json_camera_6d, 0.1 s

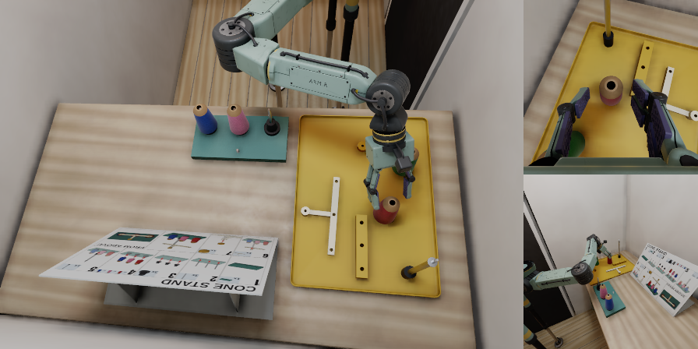R 288 45 844, 20 81 55, -97 22 3, 64. Base. Camera 938, -11 -36 -93
{"arm": {"position": [0.288, 0.045, 0.844], "rotation": [0.098, 0.540, -0.836, -0.974, 0.225, 0.031], "gripper": 0.064}, "base": [0.000, 0.000, 0.000]}

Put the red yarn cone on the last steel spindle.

{"arm": {"position": [0.292, 0.062, 0.855], "rotation": [0.097, 0.539, -0.837, -0.974, 0.224, 0.032], "gripper": 0.064}, "base": [0.000, 0.000, 0.000]}
